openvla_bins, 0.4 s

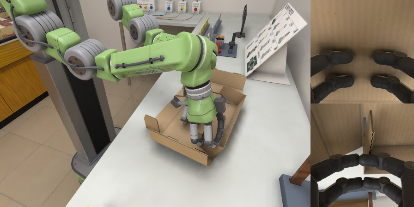R 156 103 499, 32 84 43, 54 -54 64, 0, tips 18 -9 131, 18 3 129, -18 8 130, -18 -6 130. L 146 65 673, 4 79 61, -54 53 -65, 24, tips 18 21 127, 18 -19 127, -18 -18 126, -18 20 126. Base. Camera 1319, -3 -78 -62

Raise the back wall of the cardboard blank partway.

114 133 144 130 126 130 0 128 128 128 128 128 128 128 128 128 128 128 128 128 128 128 128 128 128 69 128 128 128 128 128 128 128 128 128 128 128 128 128 128 128
